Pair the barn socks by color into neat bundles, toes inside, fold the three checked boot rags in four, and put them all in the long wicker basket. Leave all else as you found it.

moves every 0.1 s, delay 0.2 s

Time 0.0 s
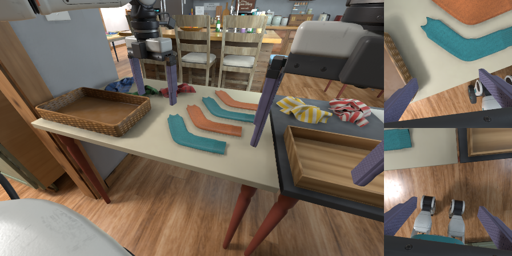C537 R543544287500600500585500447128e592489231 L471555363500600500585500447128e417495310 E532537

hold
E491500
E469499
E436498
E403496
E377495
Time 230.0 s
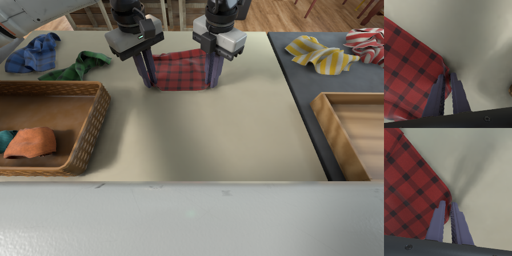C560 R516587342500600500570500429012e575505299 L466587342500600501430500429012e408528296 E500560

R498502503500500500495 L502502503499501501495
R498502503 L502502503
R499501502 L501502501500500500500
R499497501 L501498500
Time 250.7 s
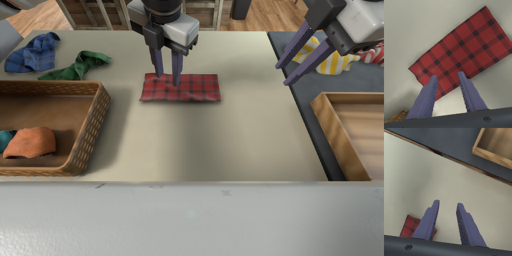C560 R555559320500598521525520405036e616488263 L485574333492599512590513458043e420518300 E500560

L510505507497485496504
L510505506497484496500
L509505504497484496500
L507504504497485496500e504502501
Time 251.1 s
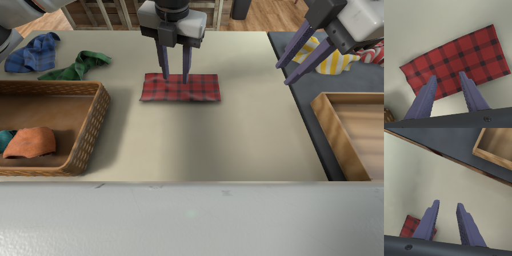C560 R555559320500598521525520405036e616488263 L489576336496600505598505481047e425521301 E500560

L505502504497486497500e502500500
L502501502498491498500
L501501500
hold
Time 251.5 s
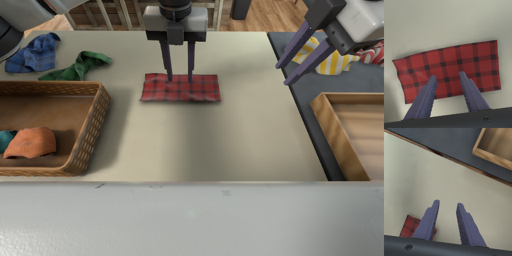C560 R555559320500598521525520405036e616488263 L492578337500600500600500500047e427522302 E500560

hold
L500504500500500500503
L499508500500500500506
L499511500
L499513500500500500503
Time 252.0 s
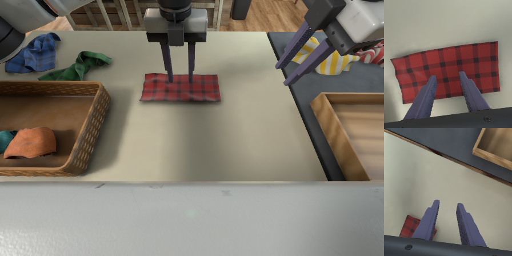C560 R555559320500598521525520405036e616488263 L492580337500600500600500500052e426523302 E500560

L499514500
L500513500
L500510500
L500507500
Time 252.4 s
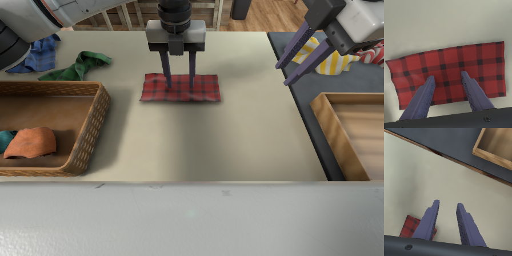C560 R555559320500598521525520405036e616488263 L491585337500600500600500500055e426526302 E500560

L500504500
hold
L500502500500500500494
hold
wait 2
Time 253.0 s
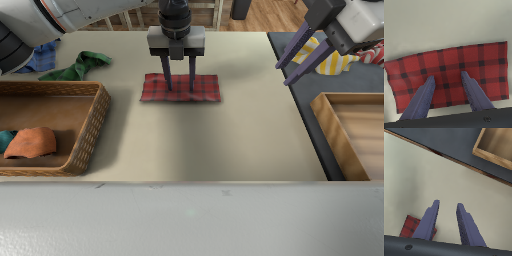C560 R555559321500598521525520405036e616488263 L491587337500600500600500500055e426527302 E500560

hold
hold
L500502500500500500495
hold
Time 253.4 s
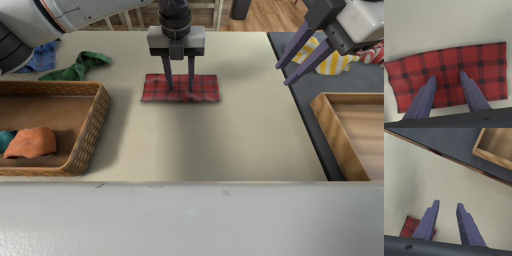C560 R555559321500598521525520405036e616488263 L491587337500600500600500500050e425527302 E500560

hold
L500502500500500501494
hold
hold
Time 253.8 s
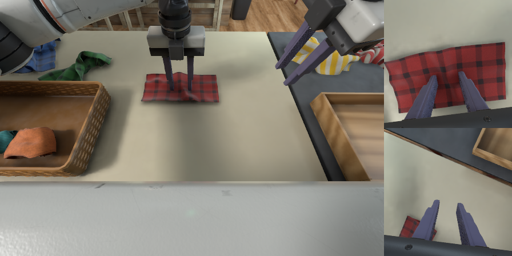C560 R555559321500598521525520405036e616488263 L491587338500600501600500500039e426527302 E500560

L500503500500500500495
hold
hold
L499503500499500500495
